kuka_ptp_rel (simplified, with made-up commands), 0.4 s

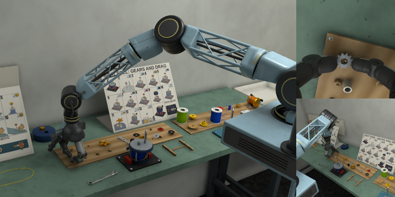R joints -10 79 39 68 128 -51 -127, 764 420 16, -1 0 -100, 100 9 -1, 21, tips 0 -25 158, 30 116 164, 0 19 160, -30 111 168. Torso joints 725. Base. Camera -475 1153 926, 68 -62 -40, -65 -75 7

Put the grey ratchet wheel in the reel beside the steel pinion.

PTP_REL {A1 2.38, A2 -3.75, A3 -0.07, A4 6.13, A5 -0.31, A6 1.48, A7 3.56}
GRIP(5.7)
SET_index({index_x 0.0, index_y -9.1, index_z 5.7})
SET_middle({middle_x 0.0, middle_y -1.3, middle_z 0.1})
SET_ring({ring_x 0.0, ring_y -2.3, ring_z 0.4})
